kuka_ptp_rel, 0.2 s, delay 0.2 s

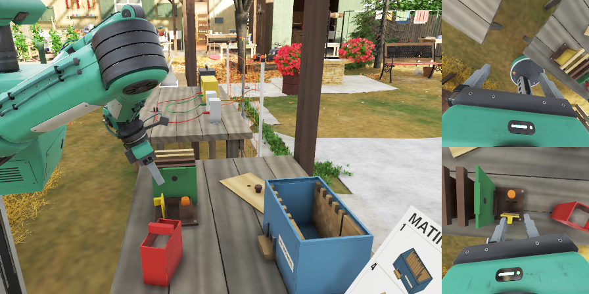R joints 120 29 -119 139 -106 68 103, 420 -99 154, 38 1 -93, 15 -99 5, 38. L joints 164 81 -129 116 115 -116 57, 382 462 381, 0 0 -100, 34 -94 0, 110. Torso joints 610. Base. Camera 410 -1004 576, 20 92 -35, 98 -21 -1

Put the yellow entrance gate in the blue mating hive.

R: PTP_REL {A1 -2.50, A2 -2.57, A3 -0.37, A4 -0.48, A5 -2.46, A6 1.84, A7 6.99}
